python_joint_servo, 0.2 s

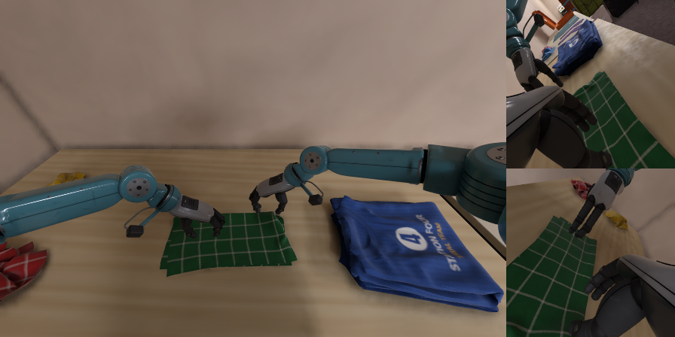R joints 97 27 -108 82 115 -38 -39, 533 -46 871, 0 1 -100, 18 98 1, 44, tips 15 18 124, 21 76 125, 4 76 125. L joints 79 50 -87 106 95 -49 -34, 456 133 866, 0 -1 -100, -15 99 -1, 43, tips 15 -18 125, 21 -76 125, 4 -76 125. Torso joints 276. Base. Head 0 40. Camera 166 0 1341, 77 0 -64, 0 -100 0
right.servo_j([1.686, 0.473, -1.888, 1.432, 2.009, -0.668, -0.687])
right.gripper.move(0.044)
right.move_thumb(0.015, 0.018, 0.124)
right.move_index(0.021, 0.076, 0.125)
right.move_middle(0.004, 0.076, 0.125)
left.servo_j([1.386, 0.876, -1.515, 1.843, 1.658, -0.854, -0.589])
left.gripper.move(0.043)
left.move_thumb(0.015, -0.018, 0.125)
left.move_index(0.021, -0.076, 0.125)
left.move_middle(0.004, -0.076, 0.125)
torso.move(0.276)
base.move(0.000, 0.000, 0.000)
head.move(-0.001, 0.698)

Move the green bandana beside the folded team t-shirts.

right.servo_j([1.630, 0.354, -1.848, 1.292, 2.046, -0.707, -0.785])
right.move_thumb(0.015, 0.017, 0.124)
left.servo_j([1.365, 0.837, -1.529, 1.840, 1.633, -0.829, -0.582])
torso.move(0.277)
